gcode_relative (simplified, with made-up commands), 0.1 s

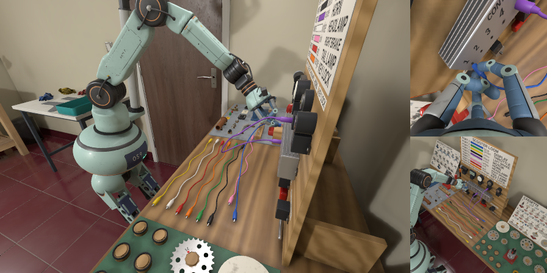R 652 120 1008, 69 -21 -69, -72 -14 -68, 18, tips 0 28 102, 10 0 142, -12 1 143. Base. Camera 658 -554 1305, -35 80 -48, 92 38 -4

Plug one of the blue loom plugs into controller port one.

G91 G1 X0.9 Y0.3 Z0.5 A0.0 B0.0 C0.0 S2.7
